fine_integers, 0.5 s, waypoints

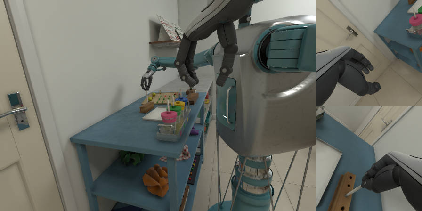R 494 -549 156, 9 10 -99, 65 75 13, 0, tips 16 41 125, 21 51 125, 4 57 126. L 299 337 331, 0 0 -100, -87 50 0, 34, tips 15 -22 124, 21 -71 125, 5 -72 126. Base. Camera 382 656 378, 3 -96 -28, -100 -1 -7
49390,-54909,15570,10836,28913,1942,0,1561,4081,12458,2114,5079,12462,377,5671,12550,29894,33737,33061,15718,-27197,40,3412,1480,-2249,12427,2116,-7144,12508,457,-7177,12557,0,0,0

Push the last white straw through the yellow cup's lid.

49209,-54663,18328,10713,28973,1946,0,1537,4552,12290,2121,4872,12456,382,5331,12472,29895,33736,33061,15718,-27196,39,3401,1469,-2262,12427,2113,-7099,12593,459,-7172,12561,1,1,-1
